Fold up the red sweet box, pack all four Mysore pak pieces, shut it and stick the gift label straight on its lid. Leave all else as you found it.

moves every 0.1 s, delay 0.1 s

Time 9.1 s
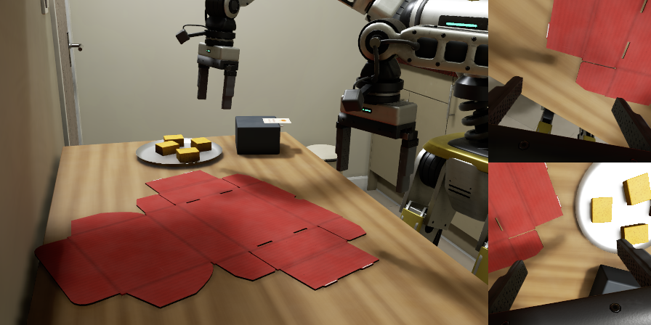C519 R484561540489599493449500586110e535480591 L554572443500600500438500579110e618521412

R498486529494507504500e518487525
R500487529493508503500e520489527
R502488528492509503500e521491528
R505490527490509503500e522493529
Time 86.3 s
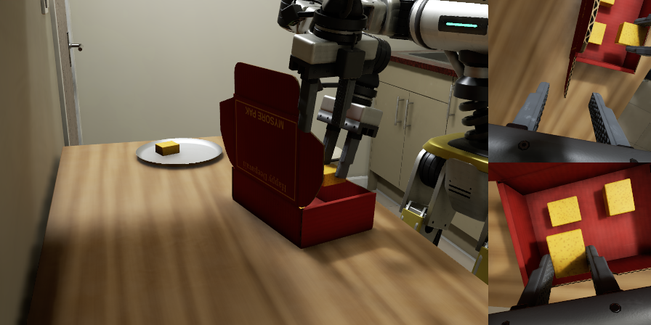C519 R542581468475596486450500587040e532510542 L530547431491599515587500550050e607499421

R500536500e503517494
R500525500
R501515500500500500514
R500508500
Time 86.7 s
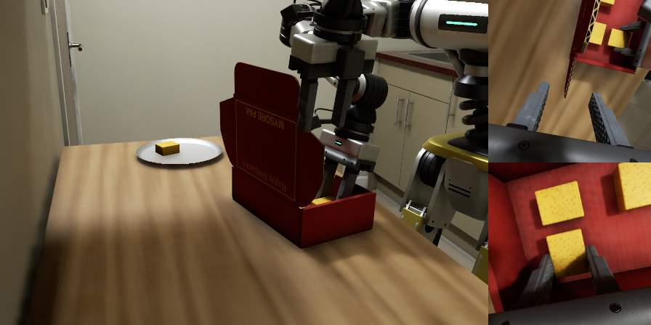C519 R542594468475596486450500587040e533519540 L530547431492599515587500550050e607498421

hold
hold
R500496500
R500476500
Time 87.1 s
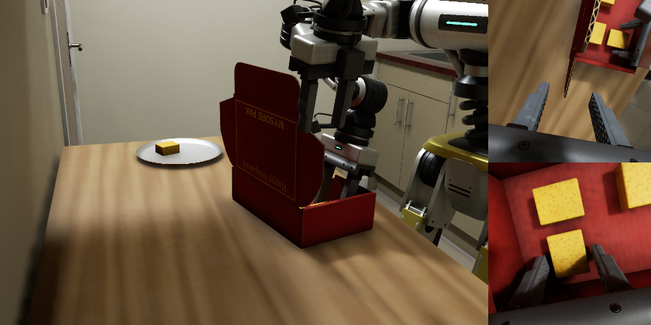C519 R542596468475596486450500587054e533520540 L530547431492599515587500550050e607499421

R499456502
R493449510
R486456520500500501500e490472527
R476473535499499501500e487478541
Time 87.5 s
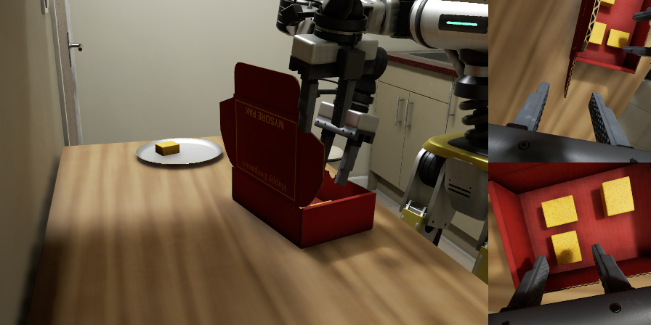C519 R540579470475596485450500587054e531512543 L530547430491599515587500550050e607499421

R468489547499499502500
R463497553499498502500
R463498554499498502500
R463498553499498502500
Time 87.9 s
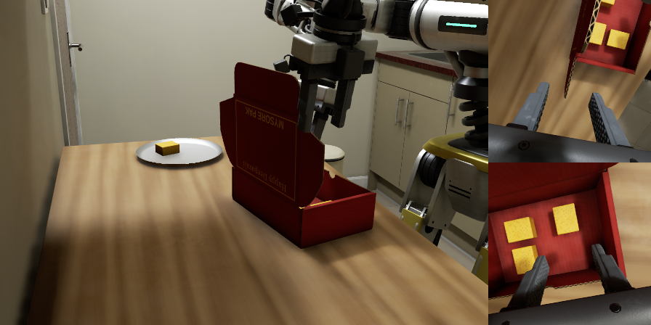C519 R526573490472595483448500586054e525507564 L530547431491599515587500550050e607499421

R463498553499499502503e504500561
R462500552499499502500e509500557
R460501551499498502500e513502554
R458503550e515506548
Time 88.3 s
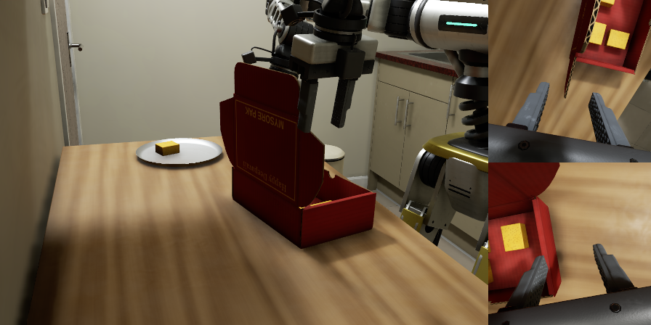C519 R510573512470593480446501584057e526507591 L530547431492599515587500550050e607499421

R457504549499499502500e516508541
R457507548499498502500e517507537
R456507548499498502500
R456506547499498502500
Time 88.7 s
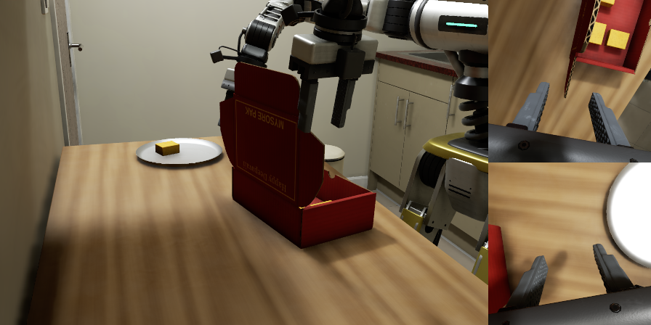C519 R491575533468592478444501583057e533510609 L530547431491599515587500550050e607499421

R456506547499498502500
R456507547500498503500
R456507547500498503500
R456506547499498502500e502503502
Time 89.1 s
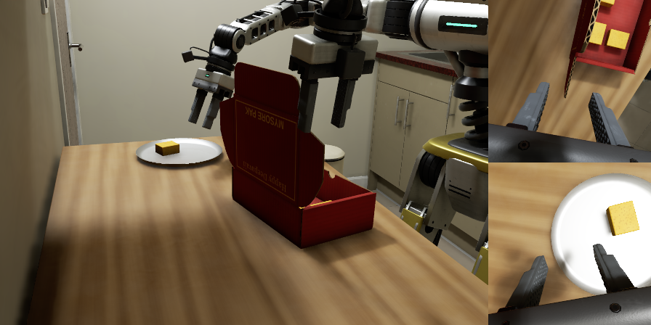C519 R472578552466591476442500581057e538513618 L530547431491599515587500550050e607499421

R459506544499499502500e498502498
R474503528
R491501509500499501500
hold
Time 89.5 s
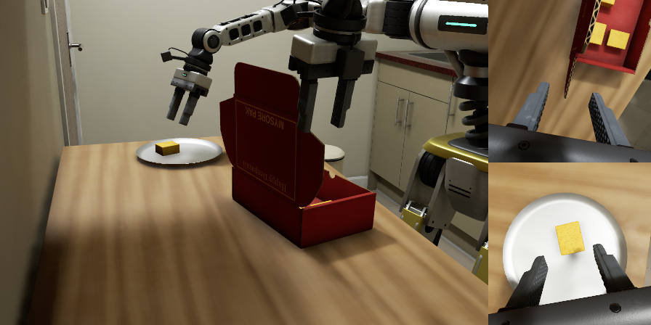C519 R458580567465590474441500581057e538515618 L530547431492599515587500550050e607499421

R500500499
hold
R499503499
R494517495
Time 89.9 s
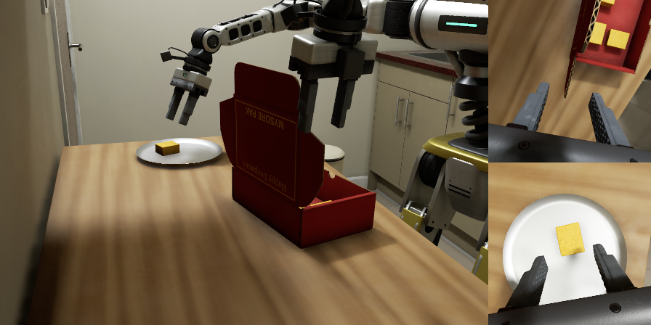C519 R458580567465590474440500580057e538515618 L530547431492599515587500550050e607499421

R488532491
R487536490500499500500
R489528492
R493517495
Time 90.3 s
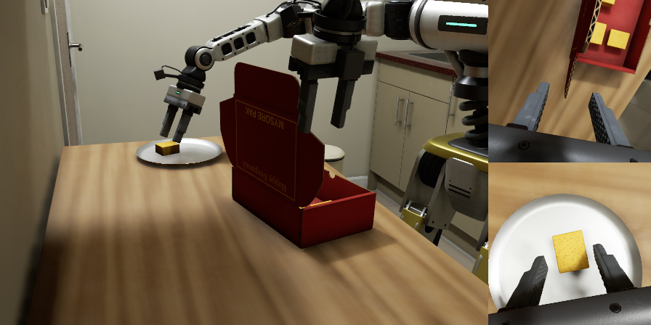C519 R454592563465590473439500580057e534519612 L530547430492599515587500550050e607499421

R496509497500500501497
R499504499500500500496
R500501500500500500497
hold
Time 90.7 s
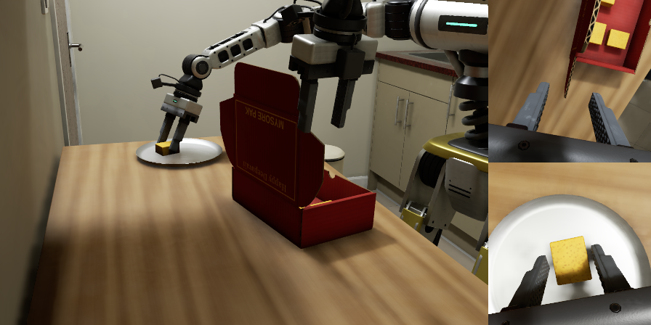C519 R452596562465590473439500580051e532522608 L530547431492599515587500550050e607499421

R500500500500500500497
hold
R500500500500500500497
hold
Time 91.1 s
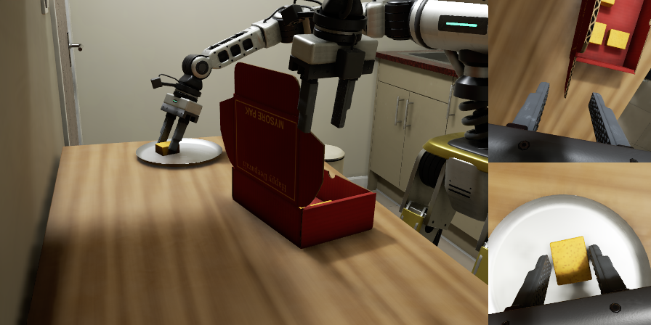C519 R452596562465590473439500580045e532522608 L530547431492599515587500550050e607499421

R500500500500501500497
hold
R500500500500500500497
hold
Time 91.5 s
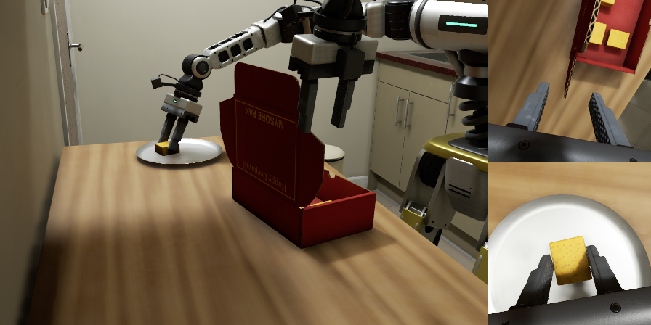C519 R452596562465590473440500580040e532522608 L530547431492599515587500550050e607499421

R500497500
R500482500
R501465499500501500500e503483508
R506457495e504479511
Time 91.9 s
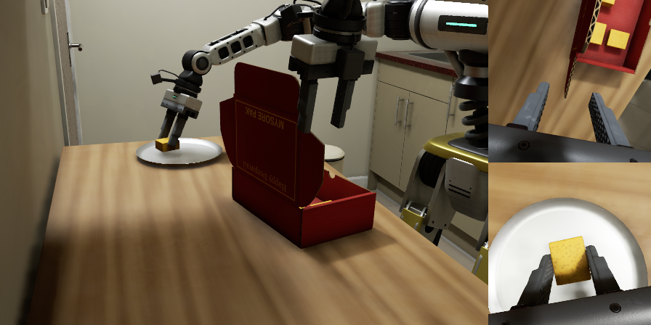C519 R452593562465590473440500580040e532521609 L530547431492599515587500550050e607499421

R514460488500502500500
R528473476500502500500
R539485465500502500500
R545493460500502499500
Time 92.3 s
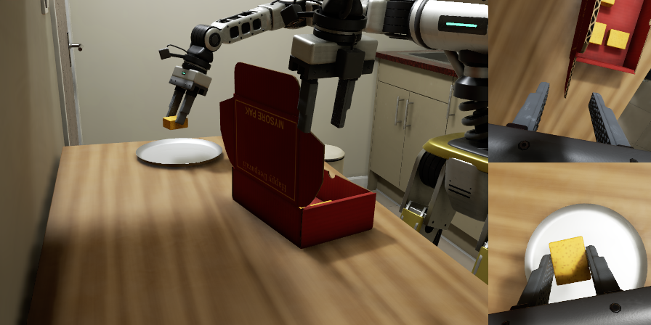C519 R461577555464590474442500582040e535513614 L530547431492599515587500550050e607499421

R546495459500502500500
R546497459500502500500e496493493
R546496459e494493490
R546496459500502499500e491493484
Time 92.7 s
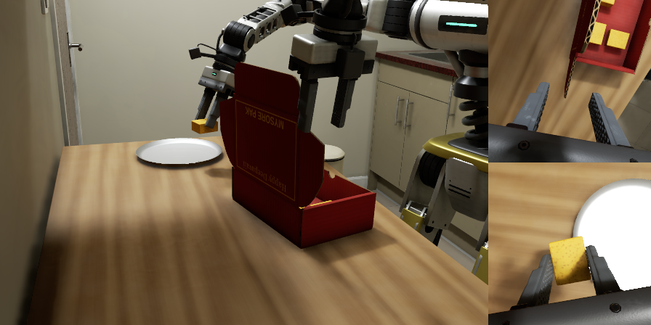C519 R481574538463590476444499583040e535511614 L530547431492599515587500549050e607499421

R546497460500502499500e489495479
R546497459500502499500e487495473
R545497458499502500500e486495467
R543499456500502500500e485494460
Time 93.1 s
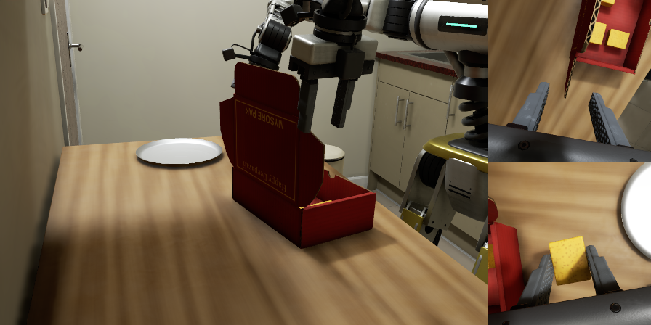C519 R500573521463590477447500585040e531508605 L530547431492599515587500550050e607499421

R541501454500502499500e486495451
R538503452500502499500
R537503452
R536504451500502500500
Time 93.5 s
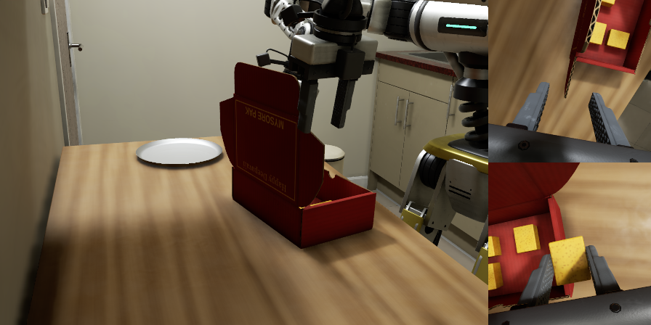C519 R518573501462590478449500586040e525507585 L530547430492599515587500550050e607499421

R533504453
R521503470499501500500
hold
hold
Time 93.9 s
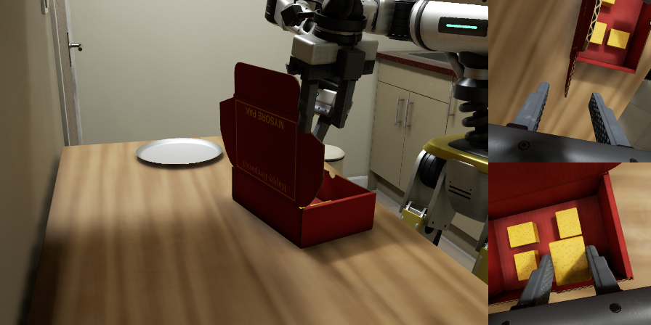C519 R529575486462590479451500587040e525509564 L530547430491599515587500550050e607499421

hold
hold
hold
R499520501500499500500e500508496
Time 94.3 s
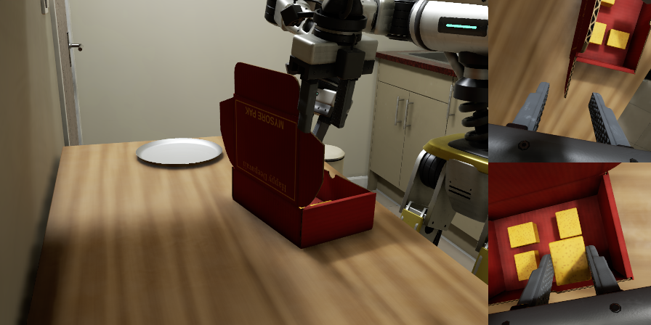C519 R529575486462590478451500587040e525509564 L530547430492599515587500550050e607499421

R499539501e499516496
R500544501500499500500
R500537500
R500526500
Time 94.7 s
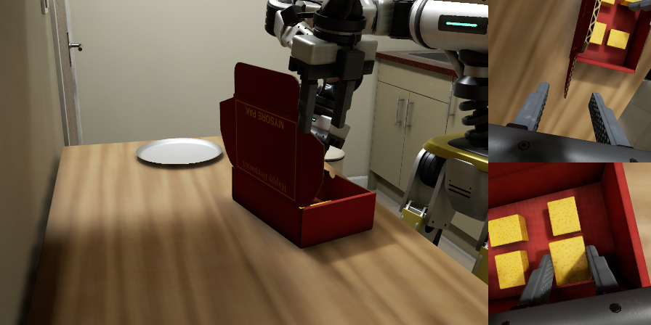C519 R529589487462590478450500586040e525514562 L530547431492599515587500550050e607499421

R500516500500500500514
R500506500
hold
hold
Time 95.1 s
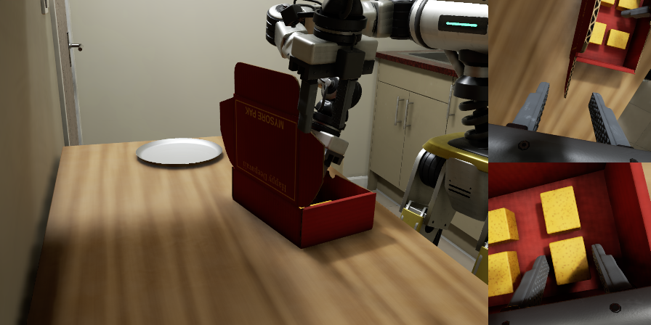C519 R529595486462590478450500586054e525520561 L530547431492599515587500550050e607499421

R500496500
R500478500
R499457501500499500500e499474508 Le501500500
R496449505499496500500e499467516
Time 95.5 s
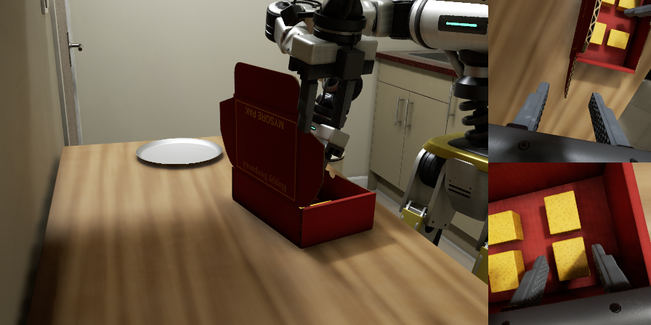C519 R529589486462590478450500586054e525518562 L530547430492599515587500550050e607499421

R492453510499492500500e499472527
R485465518498482501500
R480475525496472501500
R477483529495467501500
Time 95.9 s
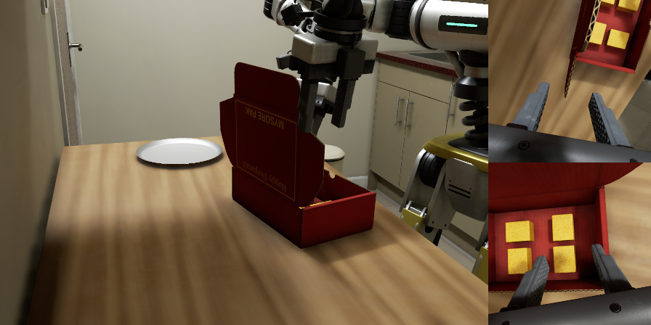C519 R524571492467589469434502575054e524506574 L530547430491599515587500550050e607499421

R476484529495467501500
R477485526495468502500
R477485523495470502497
R475486518496470502496
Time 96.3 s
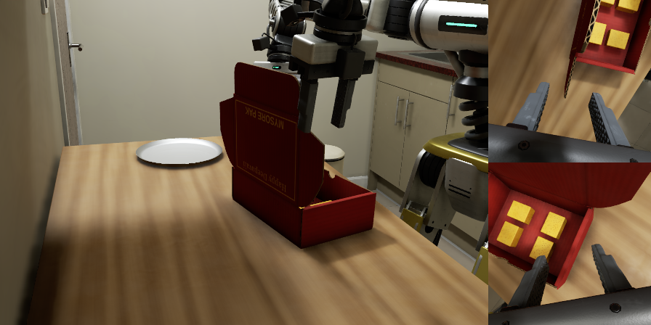C519 R514564504485585450407505537054e529507600 L530547431492599515587500550050e607499421

R474487511496469502500
R472486503495468502500
R469486494495466502500
R469487488495467502500
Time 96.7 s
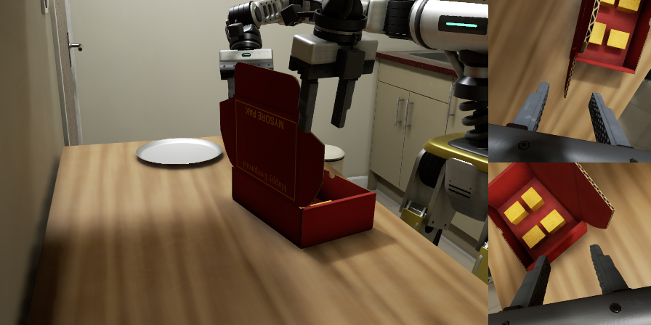C519 R502558507507581442400504493050e530511605 L530547431491599515587500550050e607499421

R471488485495471501500
R473489485496475501500
R481492489497482502500
R491497495
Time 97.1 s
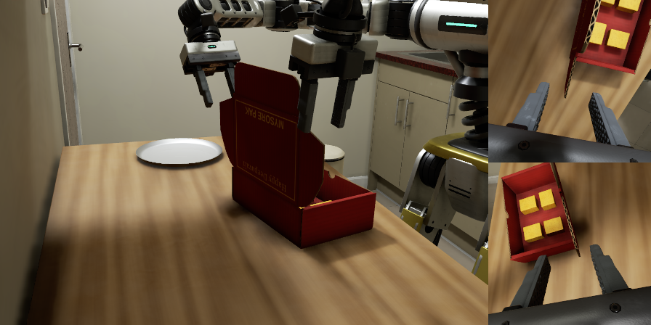C519 R491553501530578445412501453050e525514586 L530547431492599515587500550050e607499421

R497500500500498501500
hold
hold
R500502499500501500500 L500503500
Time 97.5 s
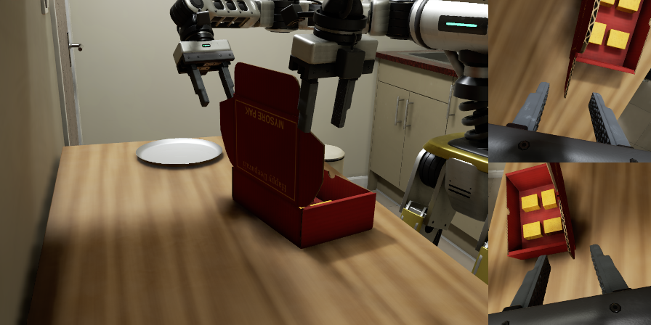C519 R490553501532578446414500449050e524514580 L530547431492599515587500550050e607499421

R504511494500501499500 L498514503501500499500
R508521488501502499500 L497526505
R508522487501501499500 L497527505501499499500
R506516490500501499460 L498520503500499499460
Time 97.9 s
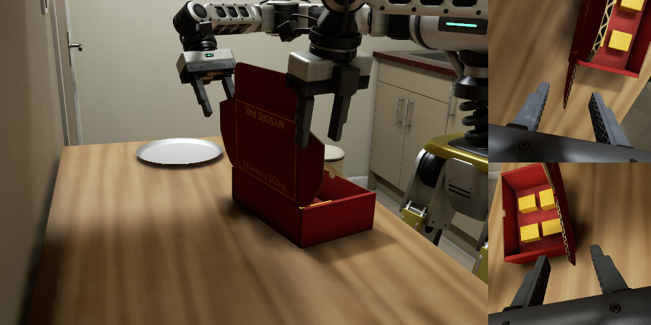C519 R492559497532578446413501451050e524516580 L530554432493598516587498550050e606502421

R503508494500500500460 L499510502500500500460
R501503498500500500460 L500504501500500500460
R500500500500500500488 L500500500500500500483
hold
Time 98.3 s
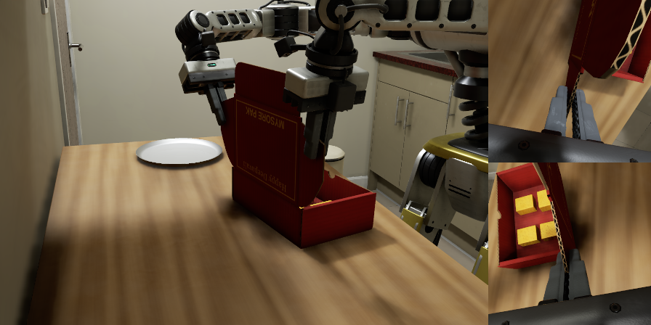C519 R493562495532578446413502451002e524518578 L529558433493598516586498550002e605504421

L500500500
R501500500500501500500 L501500500500499500500
R503500502500509501500 L504500502499491501500e507494495
R506500503499517502500 L506500504499483502500
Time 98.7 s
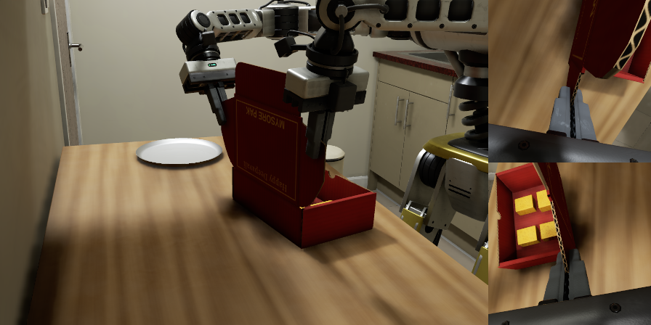C519 R493562495531578445412502453002e524518579 L529558433492598516586498552002e605504421

R510500504499525503500 L509500507498475503500
R512501504498530504500e509489542 L511500509499470504500
R513502504497530504500e510486535 L511501510499470504500
R513502503497528503500e509486526 L509501510499471505500
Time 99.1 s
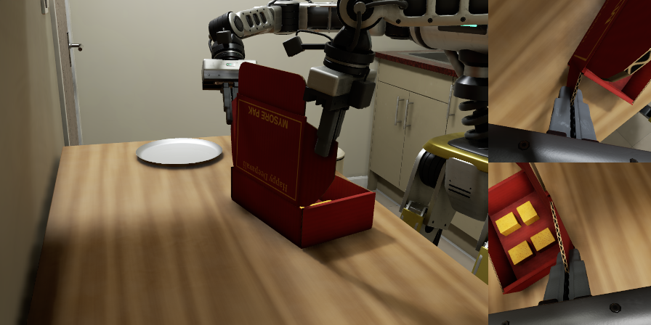C519 R497562497504576436401496489002e527516595 L533558436482598508561504579002e612501416

R512503502497526503500e507487517 L508502510500473505500
R512503501496525503500e504495510 L508502510500474506500e510491497
R513504500495524503500e502510506 L508503510500475507500
R513505499495525503500e500523500 L507503511500474508500e504495499
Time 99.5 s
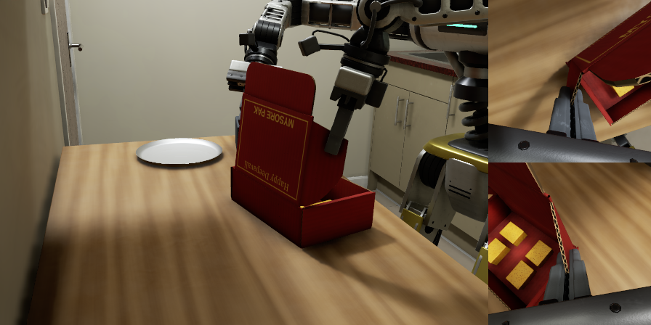C519 R503563498475571434404491527002e530512604 L537559440472596498526509596002e618498414

R513506498493528504500e498534492 L506504512501471509500e502494501
R512507496491531504500e495536481 L505505514502469510500e497492504
R512507495489532504500 L504506515503468512500
R511507495488531503500 L503506514504468513500
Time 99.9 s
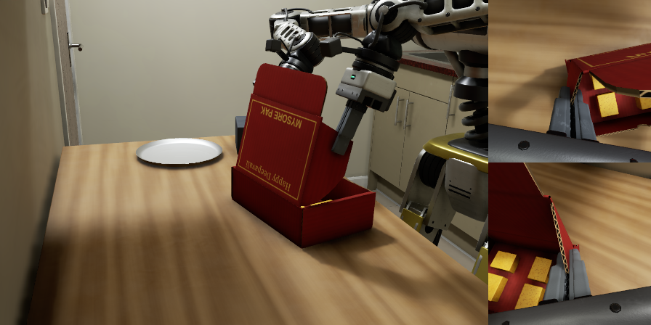C519 R509564497444560443424491565002e529524601 L539561445462591485482509598002e619495414

R510507494488529503500 L502506513504470513500
R509508495488525505500 L503507512503475514500
R508510499488515509500 L506510510499485515500
R508512503490506513500e506520493 L508513508494495516500
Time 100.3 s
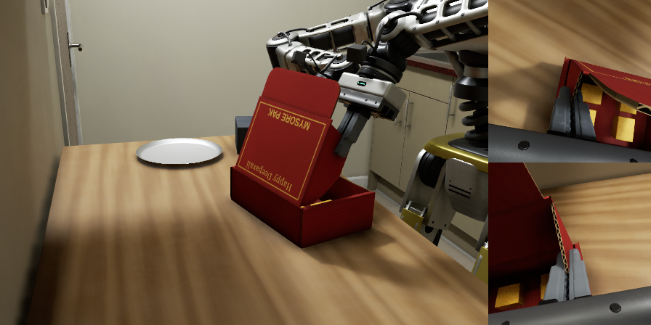C519 R513567495421546459455503589002e528537586 L541564450453583471445498584002e614495417

R507513505492501516500e507517500 L510515506492500516500
R506513504493499516500e507516502 L509516504491502515500
R505513504494498516500e507515502 L508516503490503514500
R504511503496498514500 L507513502492503511500
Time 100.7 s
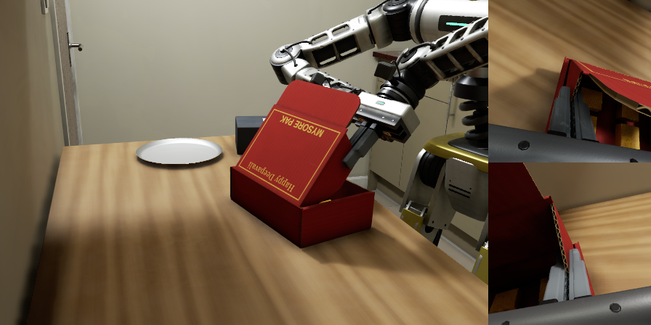C519 R516572497413520454454505589002e531545585 L544569453435565461446497584002e611501417

R502506502498499508500 L504508501496501506500e494509503
R500502500500500502500 Le497500502
hold
hold
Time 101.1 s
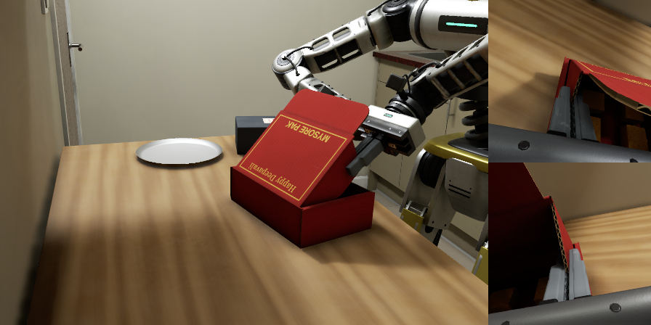C519 R517574498413510452452503588002e533549585 L546572453429557458448497585002e608505418

hold
L500502500500501499528
hold
L500501500
hold
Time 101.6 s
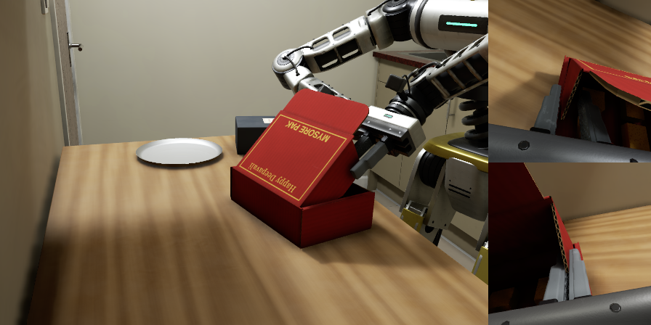C519 R517574498413510452452503588002e533549585 L546572453429557459448498586030e608504418

L500499500
L508493505500499500500
L518484511
L521480506502503494500
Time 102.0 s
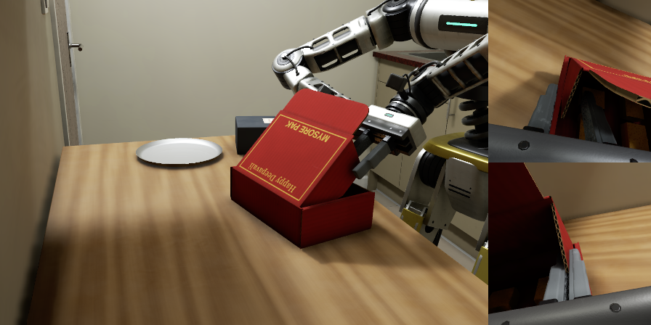C519 R517574498413510452452503588002e533549585 L547571454430558458448498585030e608504418

L516482493504508486500
L510485480507512479500
L506487473508515475500e557471482
L503486473509516473500e545477490
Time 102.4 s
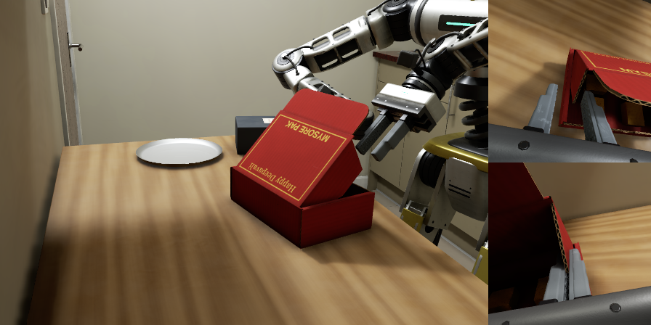C519 R517574498413510452452503588002e533548585 L554564452438572468456502590030e622495413

L502485476509517473540e527486496
L501483486504520478540e510490501
L502482495496524484539e500490504
L503481503490527489500e495488507
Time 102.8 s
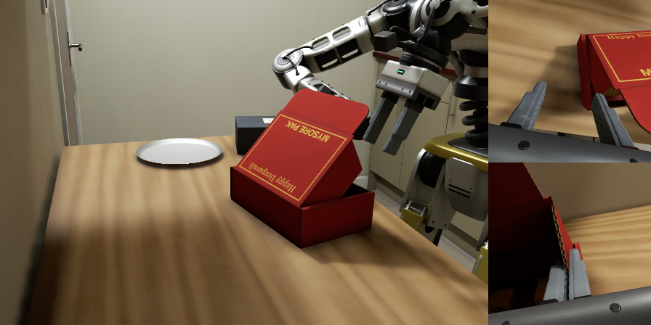C519 R517574498413510452452503588002e533549585 L555557443462592490481503598070e635488410

L502479509487529493500
L500478513485529495500
L498479515485529495500
L494482519487528494500
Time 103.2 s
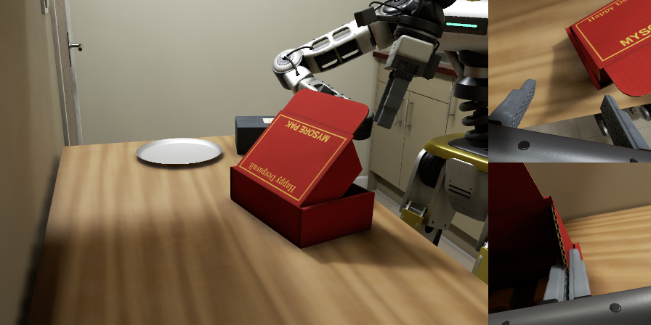C519 R517574498413510452452503588002e533549585 L556548446469594488523520595080e632483414

L488484524489526494500e477485518
L480490531492523494500e469487523
L473496537495519495500e462493527
L469501540497517495500e458499530
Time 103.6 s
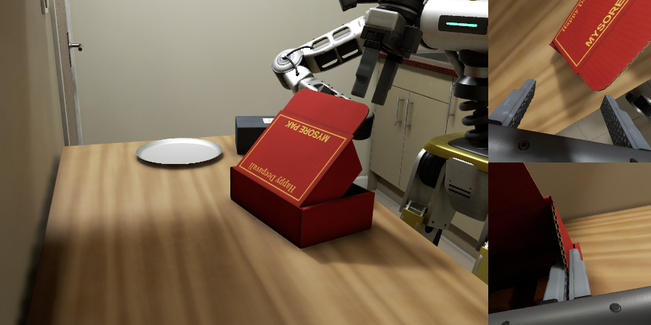C519 R517574498413510452452503588002e533549585 L551541456472595484558530575080e622477421

L467503541498516495500e458503532
L466503541498516495500e460506534
L467503540497515495500e463508536
L477502528498511497500
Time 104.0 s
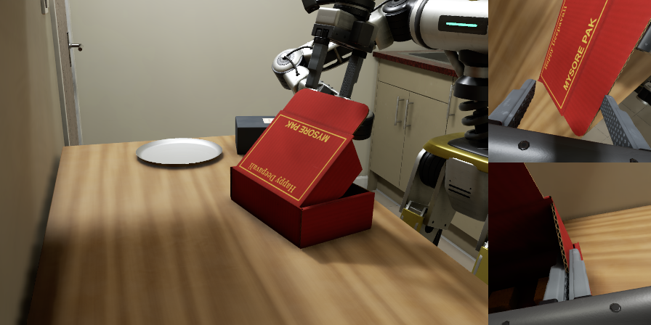C519 R517574498413510452452503588002e533549585 L537542473476596486577527558080e604478435

L490501512
L498500501
hold
hold
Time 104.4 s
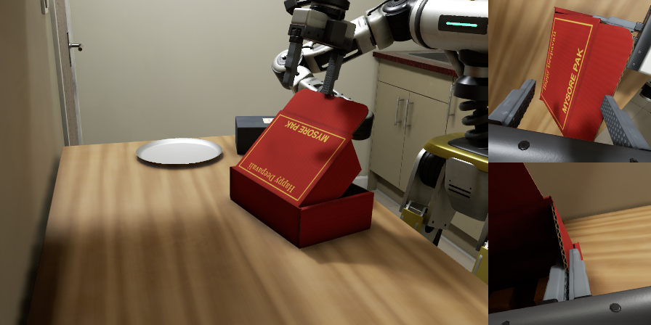C519 R517574498413510452452503588002e533549585 L531542480478597487583526549080e598480441

L501508500501500499500
L501518500502500497500
L502525501503500495500
L503527501503500494500
